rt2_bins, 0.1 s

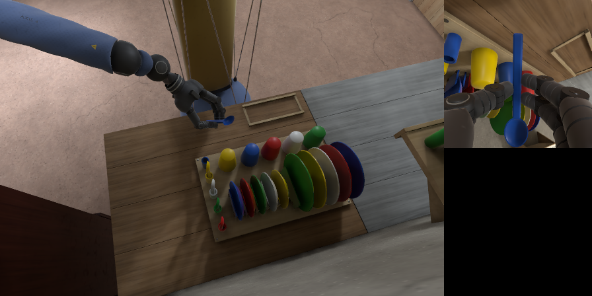R 565 -183 159, 45 53 -72, -66 74 14, 8, tips 0 -17 176, 15 13 178, -15 14 178. Base. Camera 983 -315 927, -37 14 -92, 33 94 1

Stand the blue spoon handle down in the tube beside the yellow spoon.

0 133 117 131 137 116 140 255 128 128 128 128 128 128 128 128 128 128 128 128
